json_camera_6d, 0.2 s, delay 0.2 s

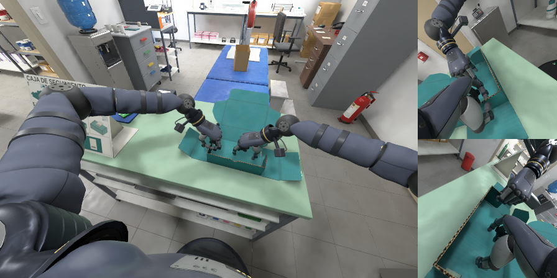R 155 73 630, 0 66 76, -96 -21 18, 43, tips 15 7 124, 14 88 125, 6 44 72, -10 41 65, -21 39 58. L 9 44 621, -1 71 70, -96 -19 18, 0, tips 18 -36 106, 21 -50 107, 6 -45 63, -10 -43 56, -22 -42 50. Base. Head 16 49. Camera 535, 0 -66 -75
{"right": {"position": [0.155, 0.073, 0.630], "rotation": [-0.276, 0.726, -0.630, -0.961, -0.208, 0.182], "gripper": 0.043, "thumb": [0.015, 0.007, 0.124], "index": [0.014, 0.088, 0.125], "middle": [0.006, 0.044, 0.072], "ring": [-0.010, 0.041, 0.065], "little": [-0.021, 0.039, 0.058]}, "left": {"position": [0.009, 0.044, 0.621], "rotation": [-0.263, 0.675, -0.689, -0.965, -0.190, 0.182], "gripper": 0.000, "thumb": [0.018, -0.036, 0.106], "index": [0.021, -0.050, 0.107], "middle": [0.006, -0.045, 0.063], "ring": [-0.010, -0.043, 0.056], "little": [-0.022, -0.042, 0.050]}, "base": [0.000, 0.000, 0.000], "head": [0.287, 0.847]}

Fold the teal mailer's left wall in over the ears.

{"right": {"position": [0.164, 0.061, 0.617], "rotation": [-0.290, 0.716, -0.635, -0.957, -0.208, 0.202], "gripper": 0.054, "thumb": [0.015, -0.001, 0.124], "index": [0.015, 0.095, 0.125], "middle": [0.006, 0.044, 0.073], "ring": [-0.010, 0.040, 0.066], "little": [-0.021, 0.039, 0.059]}, "left": {"position": [0.009, 0.045, 0.627], "rotation": [-0.265, 0.673, -0.690, -0.964, -0.194, 0.181], "gripper": 0.000, "thumb": [0.019, -0.047, 0.101], "index": [0.021, -0.042, 0.102], "middle": [0.006, -0.045, 0.063], "ring": [-0.010, -0.043, 0.056], "little": [-0.021, -0.041, 0.051]}, "base": [0.000, 0.000, 0.000], "head": [0.286, 0.847]}
